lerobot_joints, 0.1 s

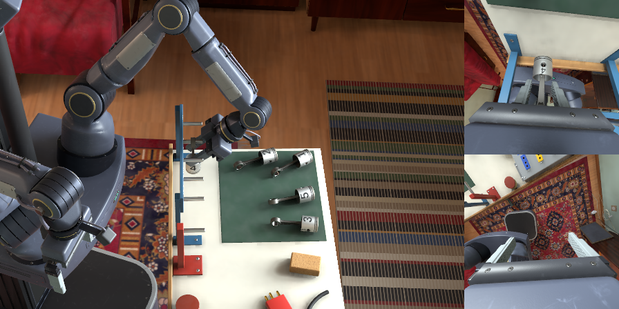R joints 30 -11 22 83 -16 104 -13, 300 -351 384, 0 0 -100, 0 -100 0, 110. L joints 5 36 4 96 -3 90 29, 345 182 108, -66 -25 -70, 36 -93 0, 40. Torso joints 533. Base. Camera 783 -1006 1673, -17 61 -78, 95 31 4
{"right_j1.pos": 30.4, "right_j2.pos": -11.2, "right_j3.pos": 22.1, "right_j4.pos": 83.0, "right_j5.pos": -15.9, "right_j6.pos": 103.8, "right_j7.pos": -12.9, "right_grip.pos": 100, "left_j1.pos": 5.1, "left_j2.pos": 36.2, "left_j3.pos": 4.1, "left_j4.pos": 95.7, "left_j5.pos": -3.2, "left_j6.pos": 89.7, "left_j7.pos": 28.7, "left_grip.pos": 36, "t1.pos": 532.5, "forward.pos": 0.0, "left.pos": 0.0, "turn_left.pos": 0.0}

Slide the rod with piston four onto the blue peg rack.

{"right_j1.pos": 30.5, "right_j2.pos": -11.3, "right_j3.pos": 22.0, "right_j4.pos": 83.1, "right_j5.pos": -15.9, "right_j6.pos": 103.8, "right_j7.pos": -12.9, "right_grip.pos": 100, "left_j1.pos": 3.4, "left_j2.pos": 32.2, "left_j3.pos": 4.2, "left_j4.pos": 94.4, "left_j5.pos": -4.6, "left_j6.pos": 89.8, "left_j7.pos": 29.6, "left_grip.pos": 36, "t1.pos": 532.6, "forward.pos": 0.0, "left.pos": 0.0, "turn_left.pos": 0.0}
